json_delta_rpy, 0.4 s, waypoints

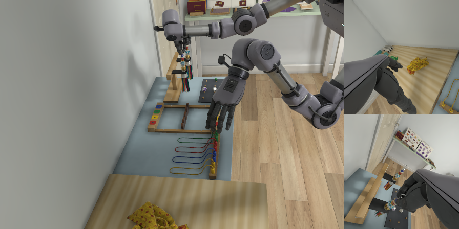R 625 -400 278, 0 1 -100, -47 -88 -1, 3, tips 14 36 124, 21 52 125, 5 57 125, -12 43 56, -28 40 51. L 560 266 330, 9 0 -100, -67 -74 -7, 96, tips 15 12 123, 26 -105 124, 5 -106 125, -16 -106 122, -40 -102 103. Base. Camera 711 1066 934, 0 -82 -58, -99 8 -11

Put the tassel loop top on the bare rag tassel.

{"right": {"position": {"x": 0.5, "y": -0.1, "z": -2.3}, "rotation": {"roll": -0.1, "pitch": 0.0, "yaw": -5.9}, "grip": 0.00, "thumb": {"thumb_x": 0.5, "thumb_y": 11.6, "thumb_z": -3.8}, "index": {"index_x": 0.0, "index_y": -1.4, "index_z": -0.5}, "middle": {"middle_x": 0.0, "middle_y": -9.2, "middle_z": -4.3}, "ring": {"ring_x": 0.1, "ring_y": -0.2, "ring_z": -0.2}, "little": {"little_x": 0.4, "little_y": -0.8, "little_z": 0.7}}, "base": {"forward": 0.1, "left": -0.1, "turn_left": 0.0}}
